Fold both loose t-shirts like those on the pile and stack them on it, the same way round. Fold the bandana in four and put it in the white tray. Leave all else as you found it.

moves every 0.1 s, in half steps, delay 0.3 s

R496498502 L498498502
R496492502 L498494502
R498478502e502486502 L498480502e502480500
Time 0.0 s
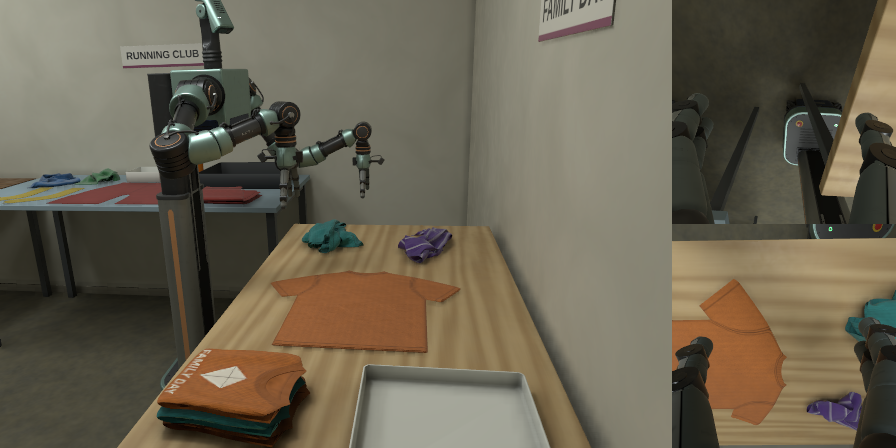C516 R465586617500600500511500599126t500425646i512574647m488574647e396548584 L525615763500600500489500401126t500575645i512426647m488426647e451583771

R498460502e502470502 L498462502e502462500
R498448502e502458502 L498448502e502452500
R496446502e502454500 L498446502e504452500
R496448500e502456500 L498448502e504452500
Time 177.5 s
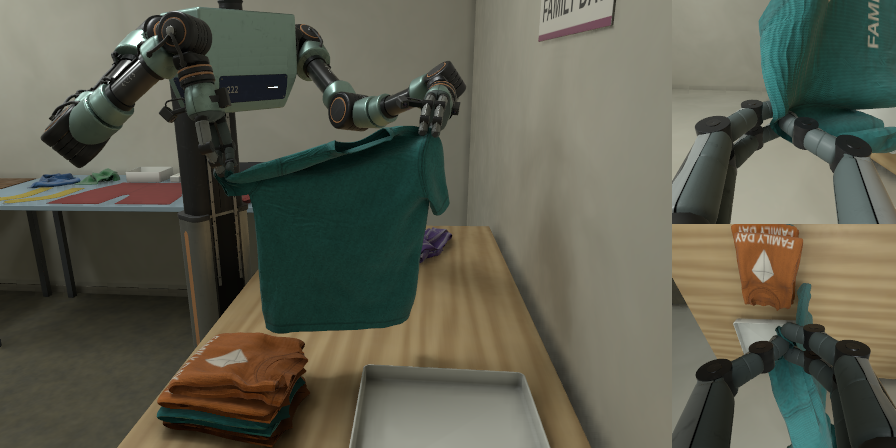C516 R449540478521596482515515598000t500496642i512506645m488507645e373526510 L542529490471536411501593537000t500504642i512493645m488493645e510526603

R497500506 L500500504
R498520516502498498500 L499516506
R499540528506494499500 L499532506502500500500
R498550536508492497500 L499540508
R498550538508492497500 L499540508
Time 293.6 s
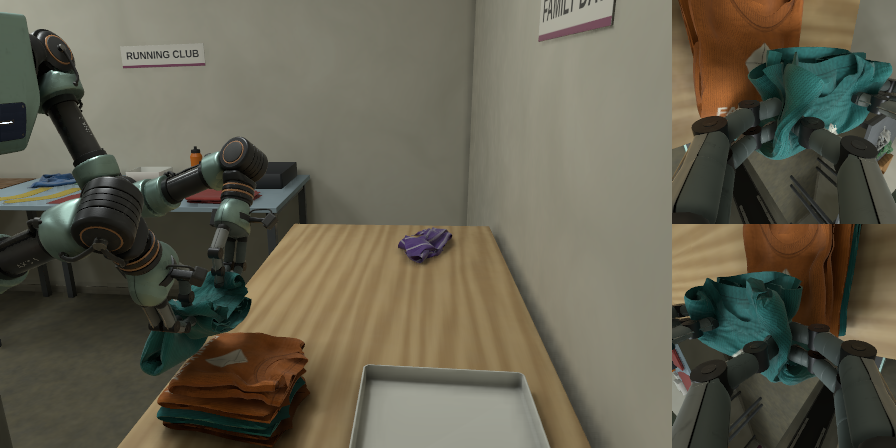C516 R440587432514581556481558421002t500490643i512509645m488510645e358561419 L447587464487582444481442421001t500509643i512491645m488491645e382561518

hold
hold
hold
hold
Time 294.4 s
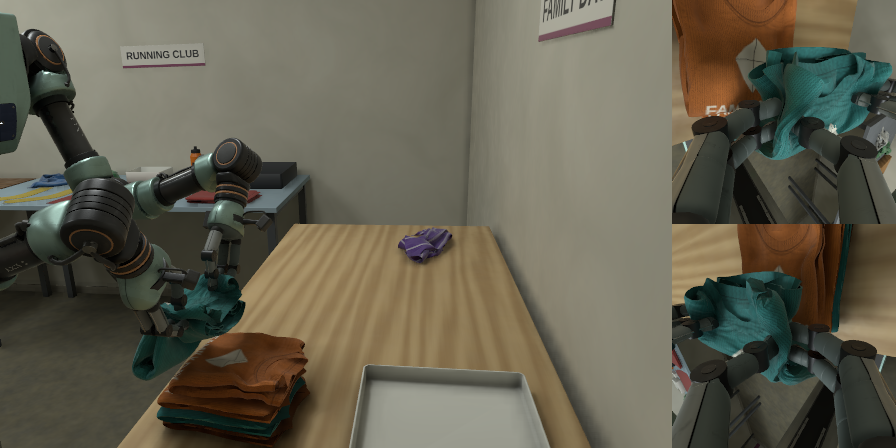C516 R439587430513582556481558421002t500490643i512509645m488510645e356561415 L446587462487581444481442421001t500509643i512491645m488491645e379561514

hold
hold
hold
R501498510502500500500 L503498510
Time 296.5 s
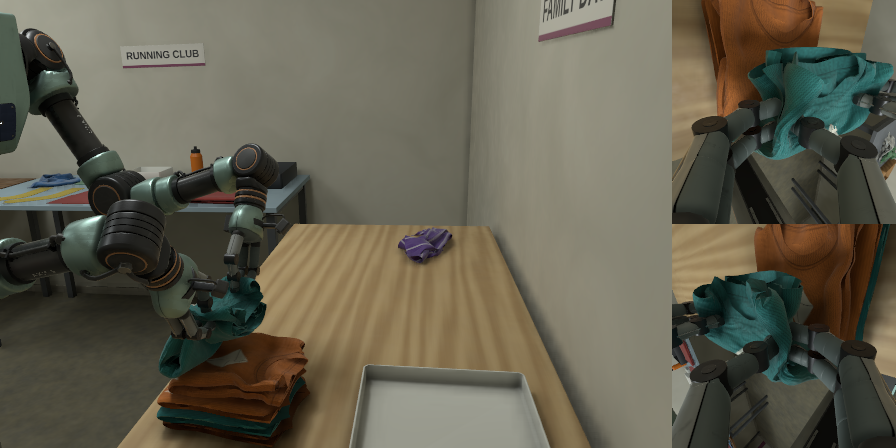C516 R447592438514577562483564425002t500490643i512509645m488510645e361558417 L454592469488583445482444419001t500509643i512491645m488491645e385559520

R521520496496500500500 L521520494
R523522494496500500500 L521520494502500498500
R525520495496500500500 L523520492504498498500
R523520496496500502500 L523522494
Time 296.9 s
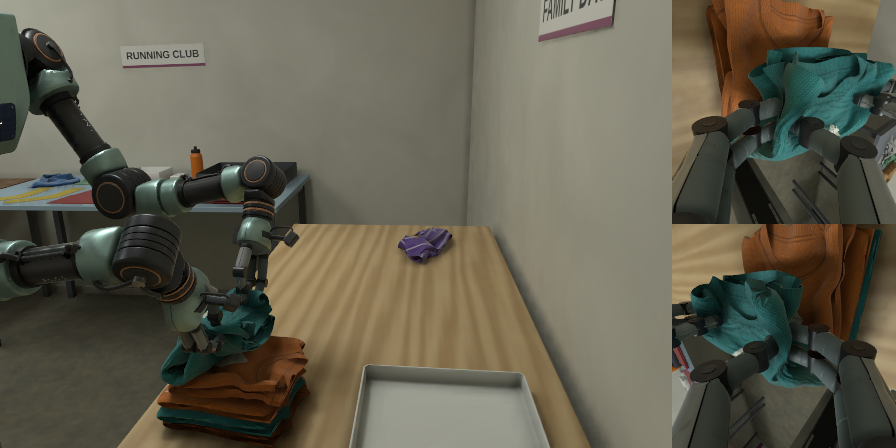C516 R451598437513578561483562423002t500490643i512509645m488510645e364555416 L458598469488583445482444419001t500509643i512491645m488491645e388558520

R521520496494500501500 L521518494
R521518496 L519518496502500500500
R516516498496500500500 L517516496504500498500
R514516498496502500500 L515516494
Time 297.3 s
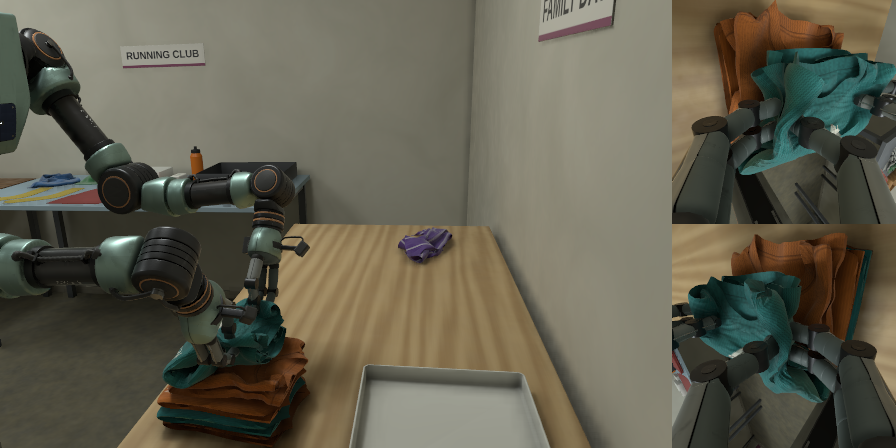C516 R456603436513580558482560422002t500490643i512509645m488510645e369551414 L463603467488584447482446418001t500509643i512490645m488491645e392554518

R514516498496502500500 L513516493502500498500
R512514497496500500500 L513514495502500498500
R512514497496500502500 L512514497504500498500
R510514499496500502500 L510514497
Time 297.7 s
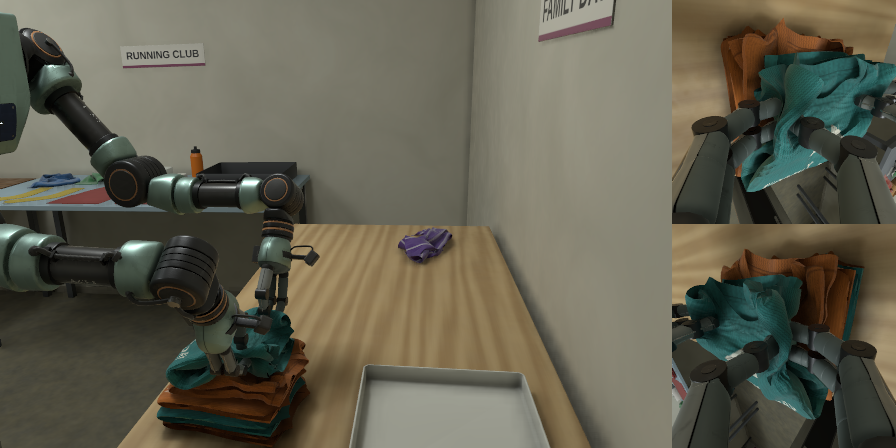C516 R460607435512582556482557420002t500490643i512509645m488510645e374547413 L467607466488585449482447417001t500509643i512490645m488491645e396551516

R510512499494500499500 L508514497
R506512499 L506512497502500500500
L504506498
R496500498498500500500
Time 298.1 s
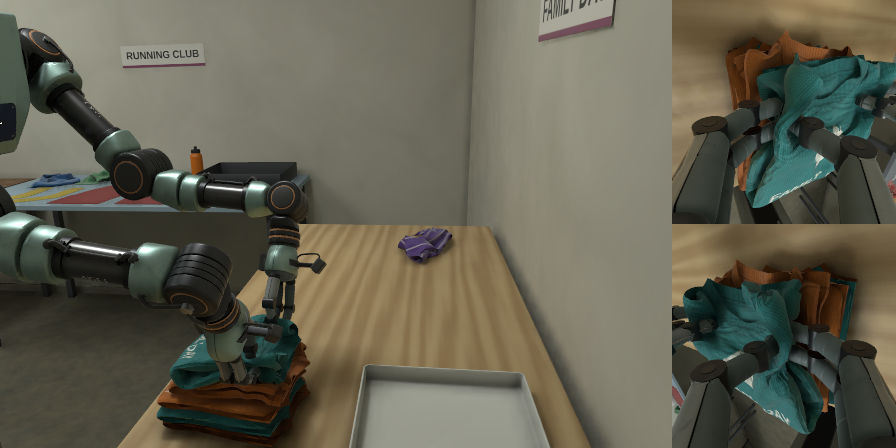C516 R463611434512584554481555419002t500490643i512509645m488510645e380541412 L470611465489586451481449416001t500509643i512490645m488491645e400547515

hold
L496496502
hold
R496496502
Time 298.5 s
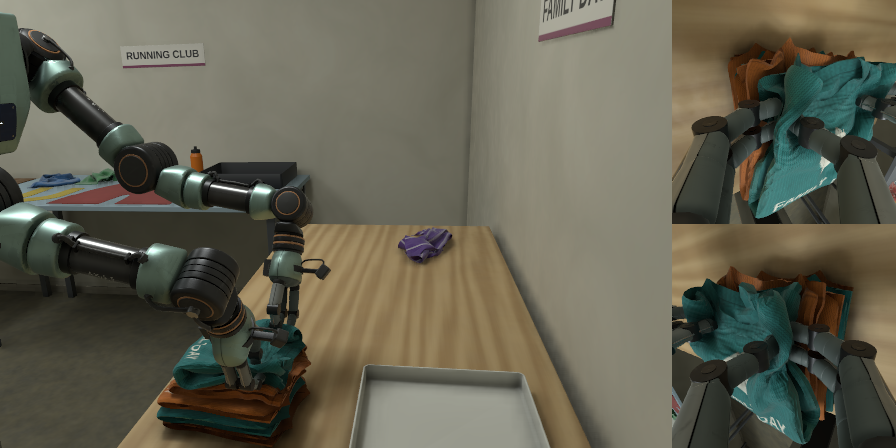C516 R465613434512585552482553417002t500490643i512509645m488510645e382537412 L472613465489587451481450416001t500509643i512490645m488491645e403544514

hold
hold
hold
hold
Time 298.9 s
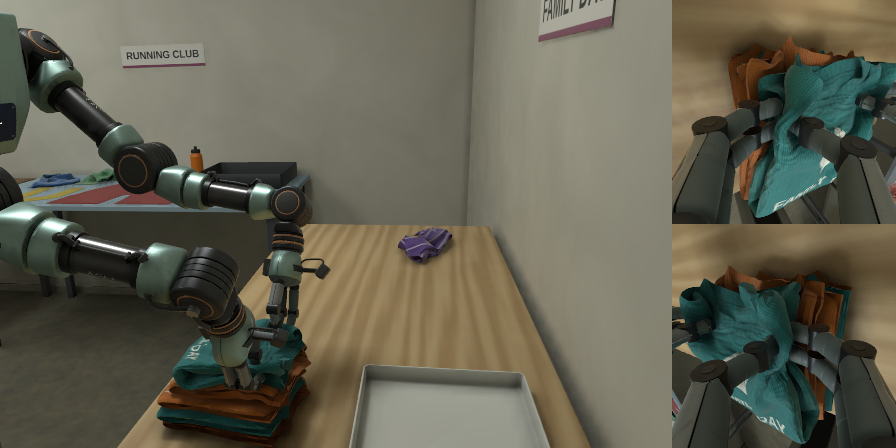C516 R465613434512585551482553417002t500490643i512509645m488510645e382537412 L472613465489587451481450416001t500509643i512490645m488491645e403544514

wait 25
R494496499496500502500t500517491i500486494m500486494 L498496504504500498500t500482491i500515494m500513494
R494494495492500501500t500508496i500494497m500494497 L497496506508500497500t500492496i500506497m500505497
R494494495492500501500t500496501i500504501m500503500 L497494506508500497500t500504501i500497501m500496501
R492494495492500501500t500491502i500508501m500507501 L497494506506498499500t500508502i500493501m500492502
R494494495494500501500t500489502i500510501m500509501 L497496506506500499500t500512502i500490501m500490502
R494494497494500501500t500490502 L497498506t500510502i500493501
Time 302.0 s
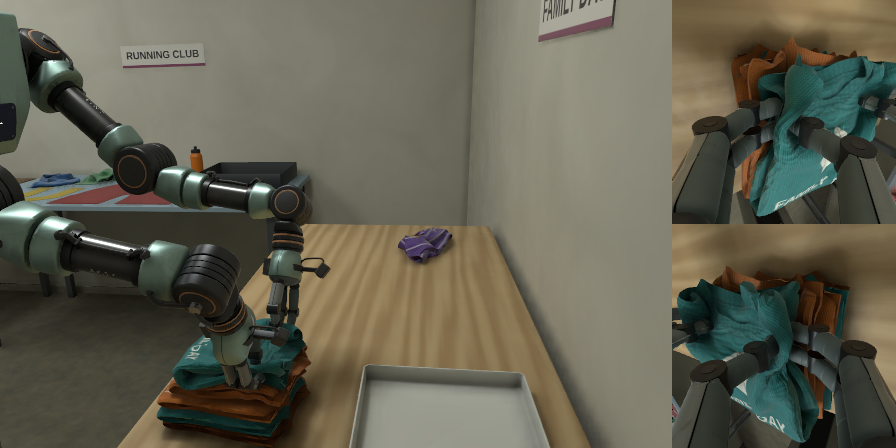C516 R465612434511586549481550416003t500490643i512510645m488510645e382537412 L472613465490588454480453414002t500509643i512490645m488491645e402544514

R494496495494500501500t500494501i500505501m500506501 L497496506504500498500i500494500m500494500
R494496495496500502500t500496500i500504500m500505500 L497494508t500503500i500496500m500496500
R492494495496500502500 L497496506504500500500t500503500i500496500m500496500
R495494493t500497500i500504500m500504500 L499496506504500500500i500496500
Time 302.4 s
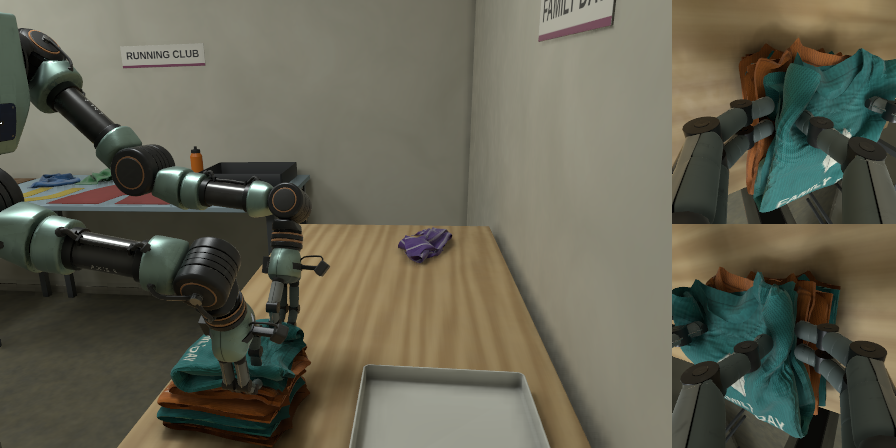C516 R465612432510589545481546413021t500480645i512519646m488518646e382538413 L472612467490590457480456412020t500520645i512482646m488482647e402545513

R494496495496500500500t500497500m500503500 L499494506504500498500t500503500i500496500m500496500
R495496493t500496500i500504500m500504500 L497496506t500503500
R492494495496500502500 L497496506502500498500t500504500i500496500m500496500
R495494493t500496500i500504500m500504500 L497496508
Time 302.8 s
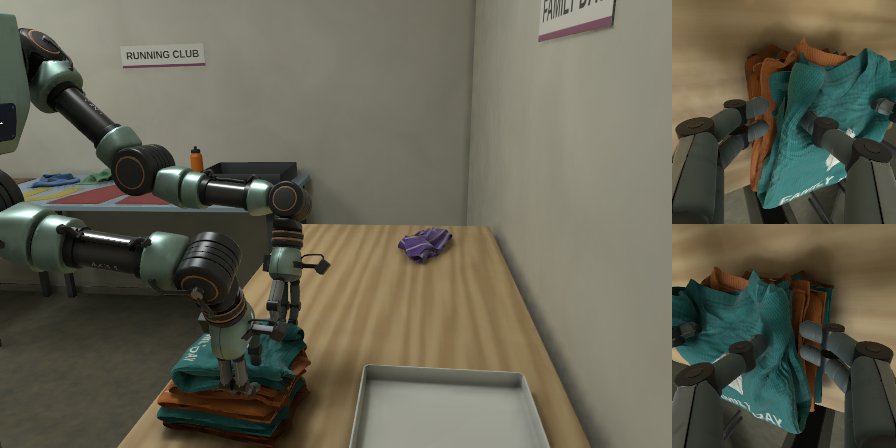C516 R464612431509590542480543412028t500477645i512522646m488522646e381539414 L472612468491591460480458411028t500523646i512478647m488478647e402544513

R494494495i500504500 L497496508502500500500t500504500i500496500m500496500
R494496495498500500500t500496500i500504500m500504500 L497496506502500500500i500497500
R494496495t500497500i500504500 L499494506t500504500i500496500m500496500
R495496493498500500500m500503500 L499494508502500498500
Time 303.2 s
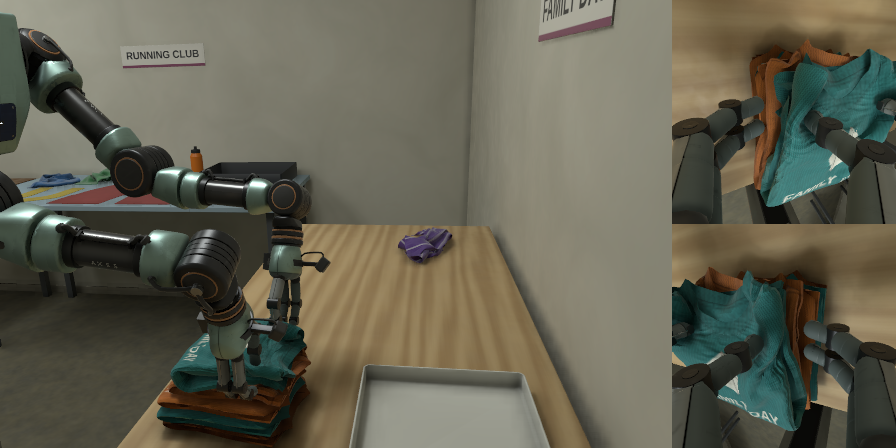C516 R464611430509591540480541411037t500472645i512526646m488526646e381539414 L473611469492592461480460410037t500527646i512474647m488474647e401545513

R492496483 L502496516
R491496475m500501500 L503498525
R491496471 L505496531
R491496471 L505496529
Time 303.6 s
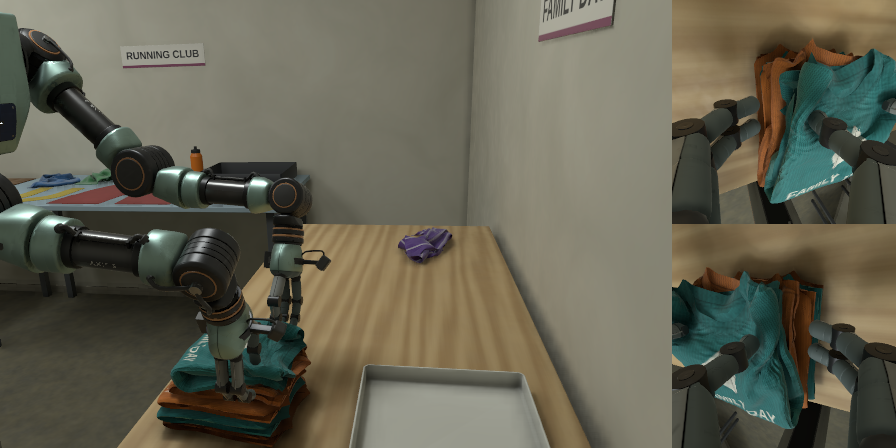C516 R464611429509592539480540410045t500469646i512530646m488530647e380540414 L473611470492592462480462410044t500531646i512470647m488470647e401545514

R491496473 L503496526
R490496477 L501496524
R490496481 L500496520
R490496483498498500500 L500496520500502500500
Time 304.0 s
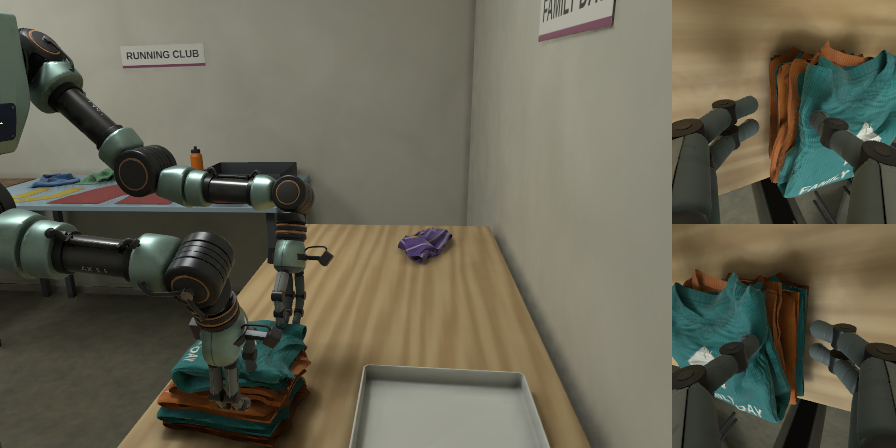C516 R463611423509592538480539410046t500468646i512531646m488531647e379541411 L474611476492592463480462410046t500532646i512469647m488469647e402546517

R490492485498490496500 L498492518498510496500
R489488489499480492500 L496488516499520492500
R489482491497476490500 L495482513497524490500
R489478491497476490500 L495478513497526490500
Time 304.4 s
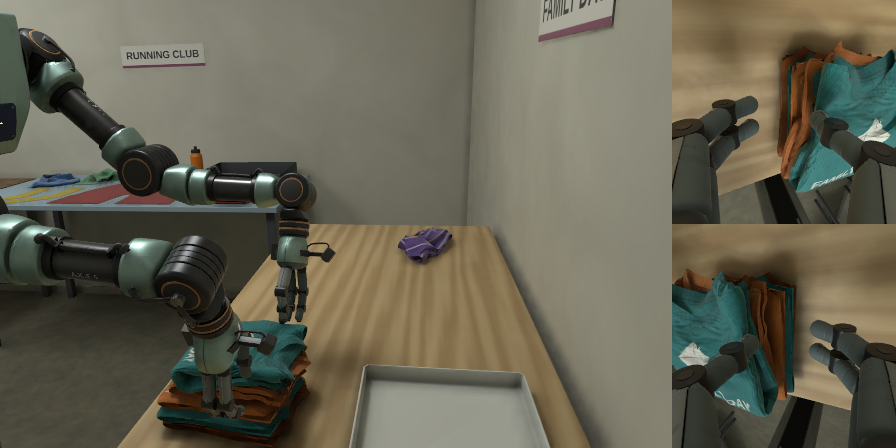C516 R461611419509592538480539410046t500468646i512531646m488531647e378542409 L475611480492592463479462410046t500532646i512469647m488469647e402546519

R487472491497474490500 L492472515497526490500
R485466490497474490500 L491466513497526490500
R485460492497474490500 L491460513497526490500
R485456494497474490500 L489456511497526490500
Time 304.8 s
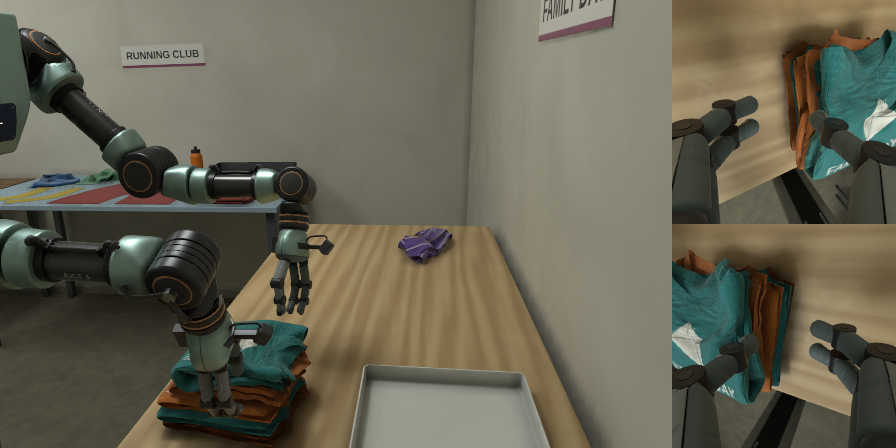C516 R460608416509592538497538408046t500468646i512531646m488531647e376544408 L475608483492592463463462415046t500532646i512469647m488469647e401547522

R484454496499474490500 L487454509497524490500
R482452496499474490500 L487452509497524490500
R482448498497476490500 L485448508497526492500
R484448500497478492500 L483450506497524492500
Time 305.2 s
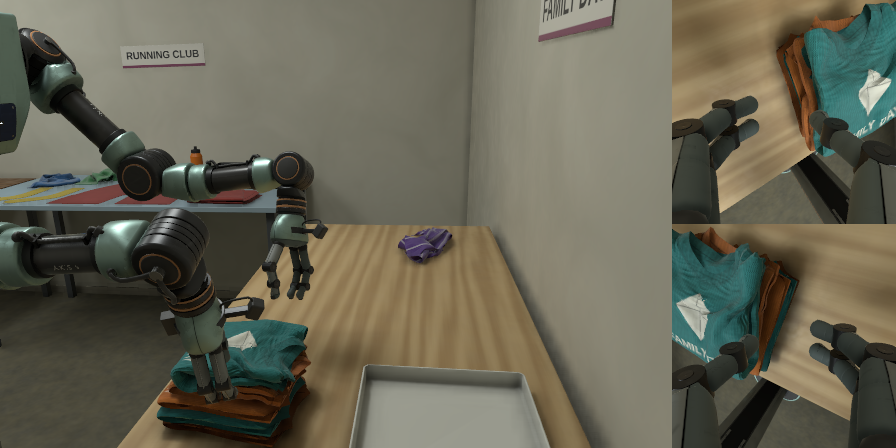C516 R457600415509592538517536408046t500468646i512531646m488531647e373547408 L473600486492592462445464425046t500532646i512469647m488469647e400549524

R490466501499484494500 L490466503499514494500
L494486501500506498500
hold
R498500500
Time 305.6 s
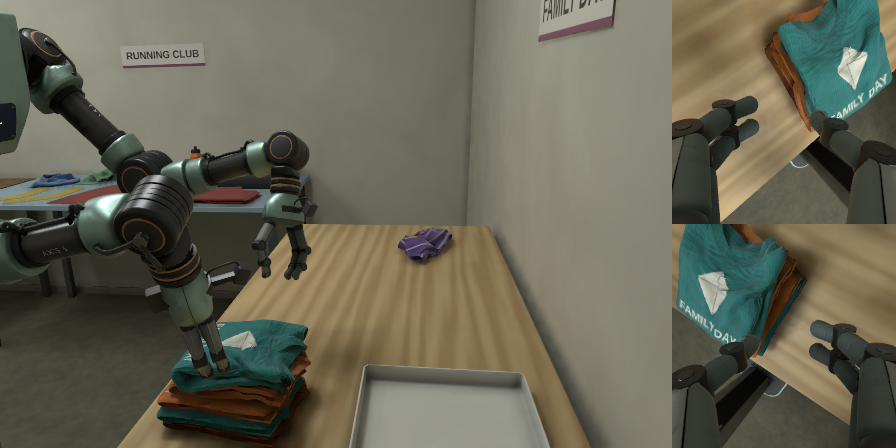C516 R454590414509592538535532412046t500468646i512531646m488531647e372549408 L471590488492592462430467436046t500532646i512469647m488469647e398550526

hold
L498498500
hold
R496498502
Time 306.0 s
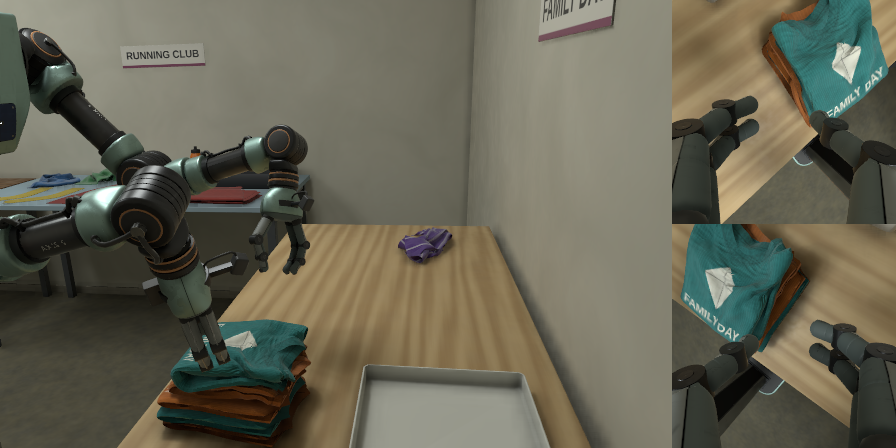C516 R454589414509592538539532414046t500468646i512531646m488531647e372549408 L470589488491592462428468438046t500532646i512469647m488469647e398550526

hold
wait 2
B500501500
B502505501
B504510501
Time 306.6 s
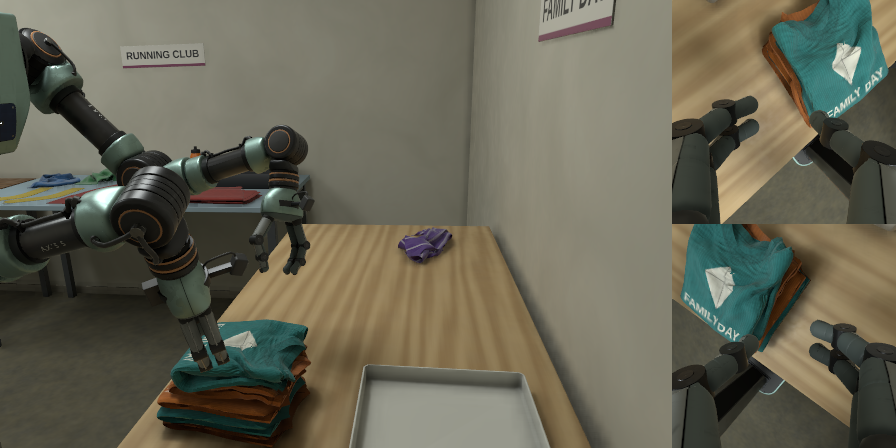C516 R454589414509592538539532413046t500468646i512531646m488531647e371549408 L470589488491592462428468438046t500532646i512469647m488469647e398550526

B506516502
B508522503
B510528504
B511533504
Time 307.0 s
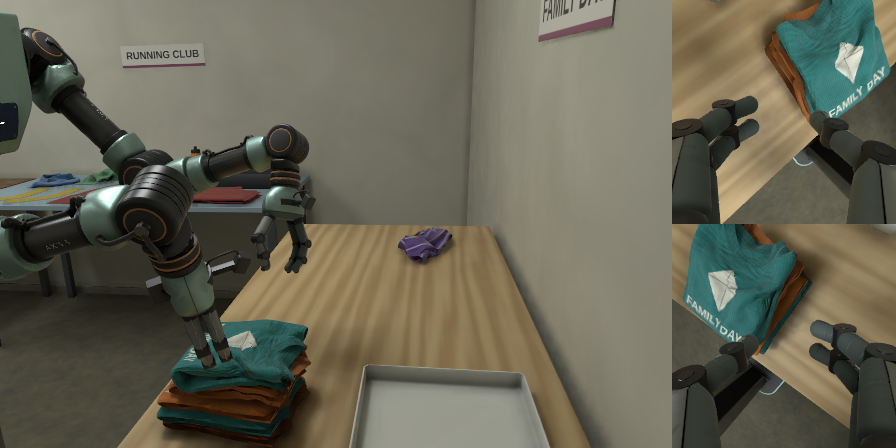C516 R455589416509592538539532414046t500468646i512531646m488531647e373549410 L472588490492592462428468438046t500532646i512469647m488469647e399550527

B513538505
B515542506
B516547506
B517550507
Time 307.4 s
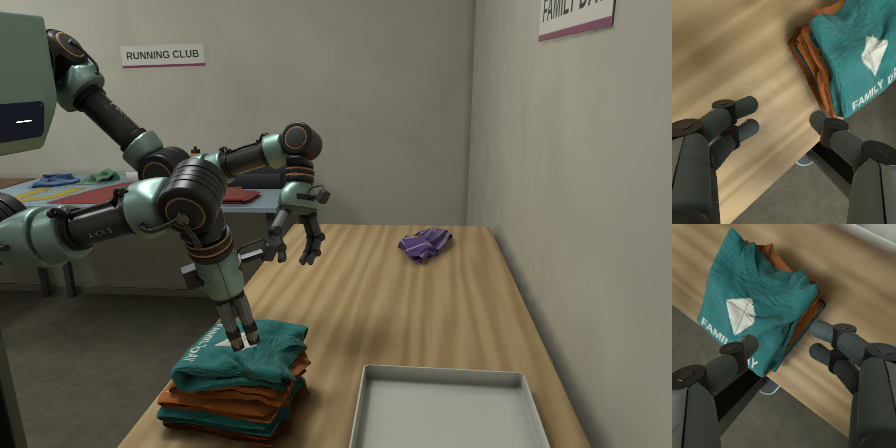C516 R463589429508592538540532414046t500468646i512531646m488531647e380549420 L479589503492592462429468437046t500532646i512469647m488469647e405550538

B519554507
B521558508
B522562508
B522564509
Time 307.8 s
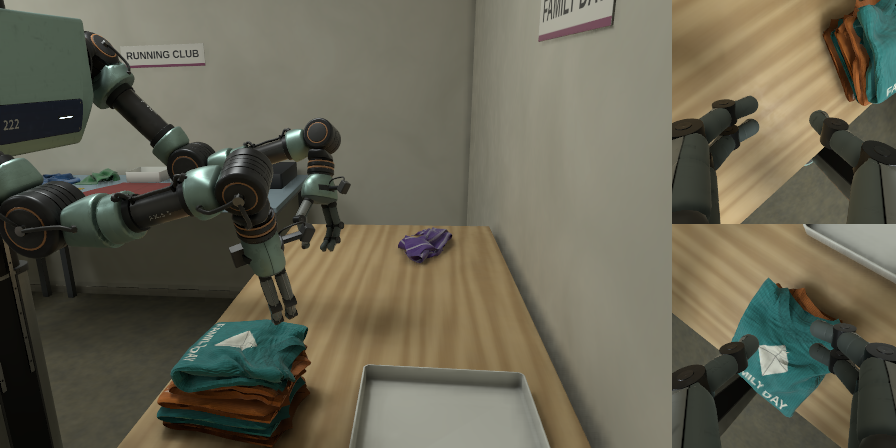C516 R475589450508592538541532415046t500468646i512531646m488531647e392549439 L490589524493592462430468436046t500532646i512469647m488469647e415550557

B523567509
B524569509
B525572510
B525571510
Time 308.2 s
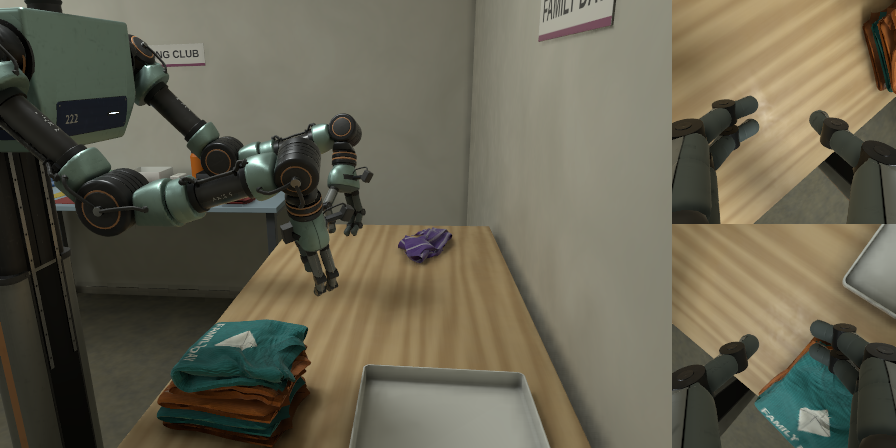C516 R491589477507592538543532416046t500468646i512531646m488531647e407549463 L504589551494592462432468434046t500532646i512469647m488469647e428550582

B525573510
B525574510
B525572510
B525572510
